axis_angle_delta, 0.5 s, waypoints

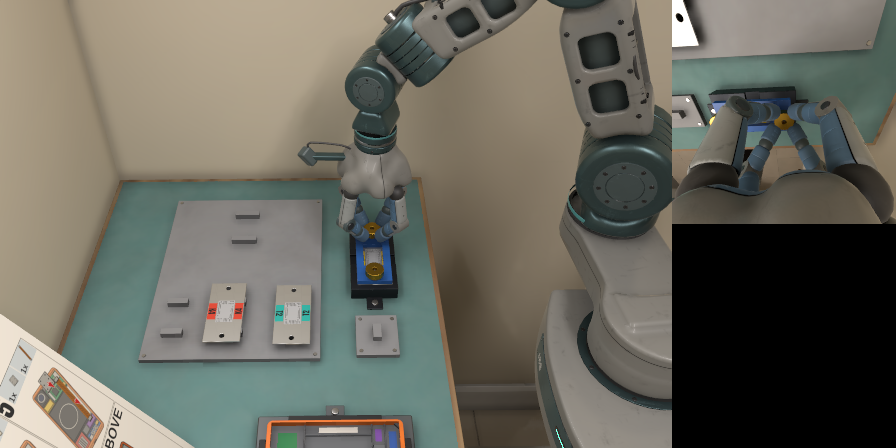R 375 -281 51, 0 0 -100, -74 -67 0, 21, tips 0 -20 156, 20 0 157, 0 20 157, -19 0 156. Base. Camera 429 483 761, 0 -74 -68, -100 0 -1

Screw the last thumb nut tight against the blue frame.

position: 0.1 0.0 0.1; rotation: -0.02 0.01 -1.00 27.4; gripper: 0.5; thumb: 0.0 0.8 -0.4; index: -1.2 -0.2 -0.6; middle: -0.2 -1.3 -0.6; ring: 1.4 -0.2 -0.8
base: 0.0 0.0 0.0
